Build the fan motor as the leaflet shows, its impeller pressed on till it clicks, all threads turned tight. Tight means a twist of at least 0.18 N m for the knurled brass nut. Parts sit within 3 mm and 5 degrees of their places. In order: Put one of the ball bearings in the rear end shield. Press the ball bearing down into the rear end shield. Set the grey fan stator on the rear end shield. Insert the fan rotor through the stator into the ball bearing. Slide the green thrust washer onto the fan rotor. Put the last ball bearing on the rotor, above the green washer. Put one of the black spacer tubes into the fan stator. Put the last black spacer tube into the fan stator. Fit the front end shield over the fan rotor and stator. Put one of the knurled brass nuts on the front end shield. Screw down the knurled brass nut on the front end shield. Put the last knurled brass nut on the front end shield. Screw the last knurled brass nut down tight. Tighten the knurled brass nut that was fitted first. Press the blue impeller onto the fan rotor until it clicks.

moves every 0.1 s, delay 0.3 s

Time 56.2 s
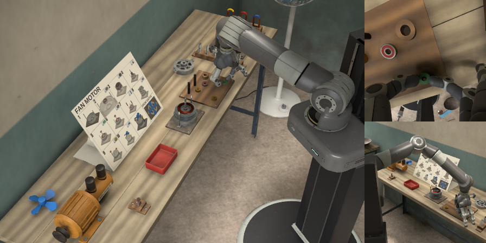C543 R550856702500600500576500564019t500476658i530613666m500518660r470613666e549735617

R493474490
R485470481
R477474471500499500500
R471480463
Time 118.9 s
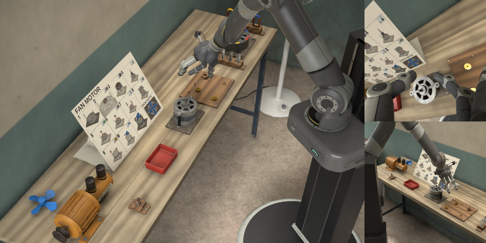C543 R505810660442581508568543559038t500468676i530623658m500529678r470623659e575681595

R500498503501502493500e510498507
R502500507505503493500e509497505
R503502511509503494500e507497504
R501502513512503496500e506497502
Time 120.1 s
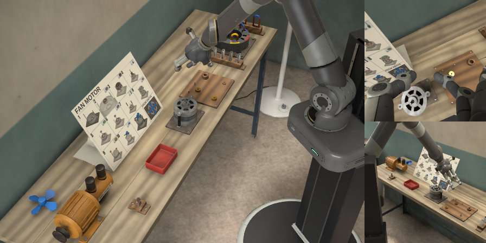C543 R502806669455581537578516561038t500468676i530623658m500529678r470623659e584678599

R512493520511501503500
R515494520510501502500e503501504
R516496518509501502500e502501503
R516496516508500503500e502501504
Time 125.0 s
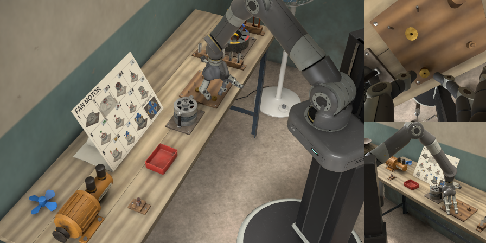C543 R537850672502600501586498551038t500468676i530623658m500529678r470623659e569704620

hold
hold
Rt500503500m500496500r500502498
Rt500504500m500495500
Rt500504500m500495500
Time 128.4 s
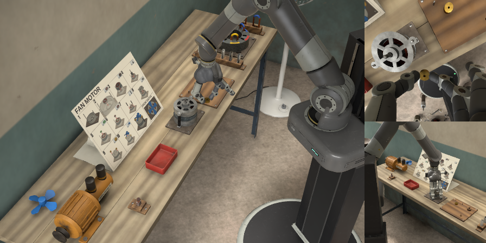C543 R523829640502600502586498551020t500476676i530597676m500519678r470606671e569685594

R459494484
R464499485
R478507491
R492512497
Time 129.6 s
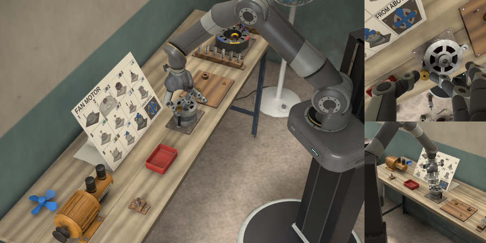C543 R497829629502600501586498551020t500476676i530597676m500519678r470606671e557693589

R500505499499500501500
R500502499499503502500
R500501499500520502500
R499501499500539501500e494501489
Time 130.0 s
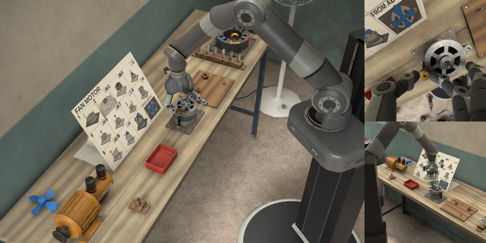C543 R497833629501600501586499551020t500476676i530597676m500519678r470606671e556695590

R499501499500547500500
R499501500500546500500
R499500500500529500500
hold
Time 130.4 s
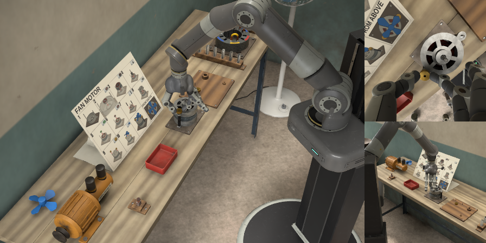C543 R497833628500600500600500505020t500476676i530597676m500519678r470606671e554695586

hold
R499502500t500505498i500499500m500491497r500501499
R499502500500499500500t500502499m500497499
R500502500t500499500i500501500m500501500r500501500
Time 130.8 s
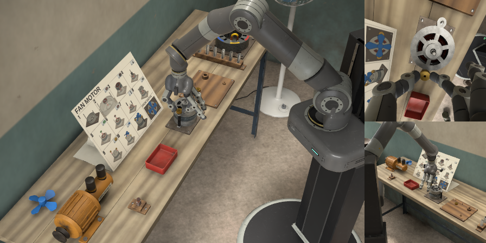C543 R497833628500600500598500479020t500477676i530597676m500519678r470606671e553696583

R500502500500497500500t500497500i500501500m500502500r500502499
R500502500500478500500t500496500m500503500
R500501500500456500500e509497517
R500499501500447500500
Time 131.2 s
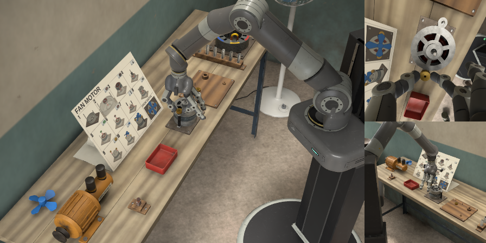C543 R497833628500600500598500482023t500476675i530597676m500522678r470605672e553696583

R500499500500446500500t500500501i500509495m500502500r500506496
R500500499500446500500i500515491r500512491e511498520
R500500500500445500500i500520487
R501499501500445500500i500518487r500506495
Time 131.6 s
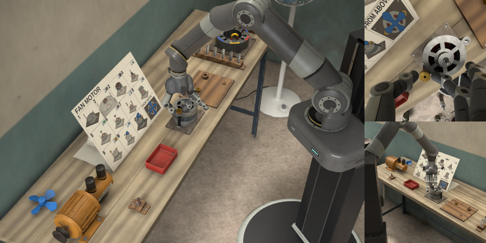C543 R497833628500600500585500553028t500473676i530598675m500524678r470607671e557695590

R500500500500446500500i500513490r500505496
R500500500499446500500t500500499r500505496e510502520
R500500500499446500500i500504497r500506495
R501500500500446500500i500502498
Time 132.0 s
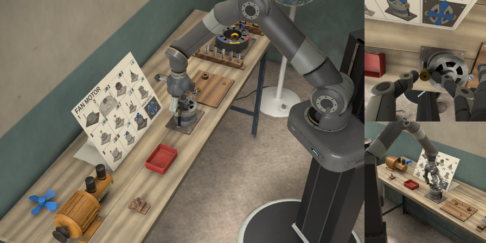C543 R497833628500600501517499598028t500473676i530620661m500525678r470614666e561695598

R501500499500446500500i500501499r500505496e510503519
R500500499500446500500
R500500501500446500500i500504496r500505496
R500500500500446500500r500505496
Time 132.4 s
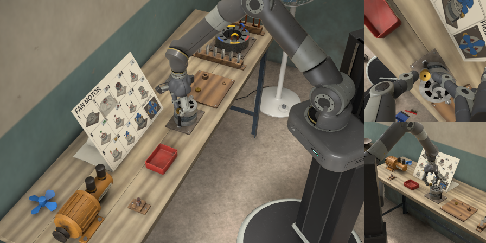C543 R497833628500600500439500579028t500473675i530622659m500525678r470616664e565696606

R500500500500446500500r500505496
R501500500500446499500e509508518
R500500500500450499500t500503500i500503497m500496500
R500500500500469500500t500504500m500495500
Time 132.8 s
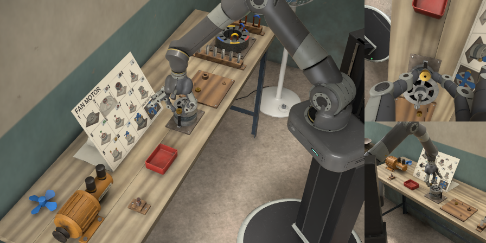C543 R497833628500600500400500508028t500473675i530622660m500525678r470622660e569697613

R500500500499489500500m500495500
R500500500t500501501m500499500
R500500500500505500500t500503499i500502498m500493497r500498502
R500500500501524500500t500507498i500499501m500486495r500494505
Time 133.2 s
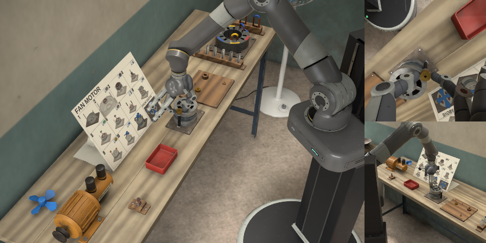C543 R497833628500600500408500460024t500476675i530621660m500522678r470624657e571699617

R500500500500544500500t500510496i500495504m500482493r500493506
R500500500500554500500i500493506r500493506
R501500500500555500500t500511496i500492506m500483494r500492506
R501499500500554500500i500493505r500492506e493495486
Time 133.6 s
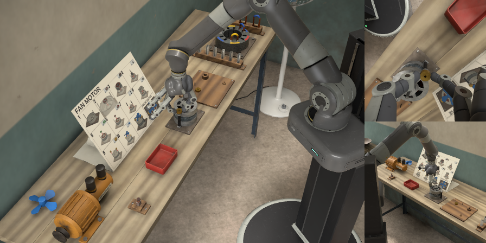C543 R497833628500600500401500483020t500477676i530619662m500520678r470621660e570699616

R501499500500554500500i500495504r500492506
R501500500500555500500r500492505
R500499500500555500500
R500499500500554500500r500497502e492497484
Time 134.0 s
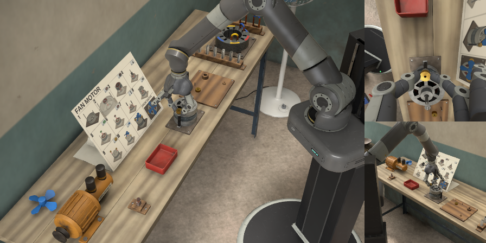C543 R497833628500600500421500562019t500477675i530609670m500520678r470612667e567697609

R500500500501554500500i500499500r500496502
R500499500500554500500
R500499500500554500500i500497501r500497502e492499484
R500500500500554500500i500494503r500497502
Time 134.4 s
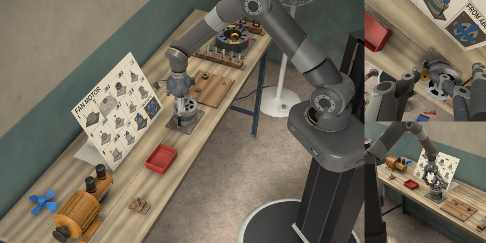C543 R497833629500600500504500600019t500477675i530608670m500520678r470606671e562695600

R500499500500554500500i500493504
R500499500500554500500i500493504r500499500
R500500500500555500500e490501482
R500499500500555499500
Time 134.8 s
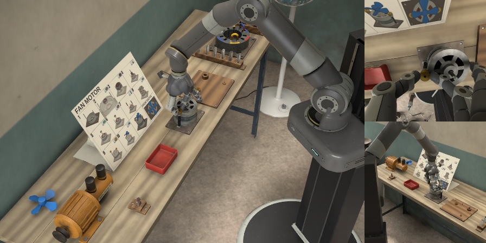C543 R497833628500600500576500565019t500477675i530603673m500520678r470601674e558695592

R500499500500550499500t500508497m500487495r500499500
R500499500501530500500t500503499i500501500m500496499r500499501
Rt500499500i500501499m500501500
R500500500500501500500t500498500m500502500
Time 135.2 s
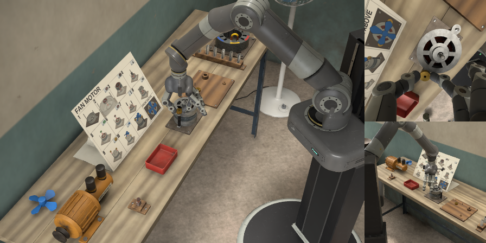C543 R497833628500600499599500489019t500477675i530598675m500520678r470601674e553696584

R500500500500497500500t500497500m500502500e503499505
R500500500500477500500
R501500500500456500500t500499500m500501500
R500500500500447500500
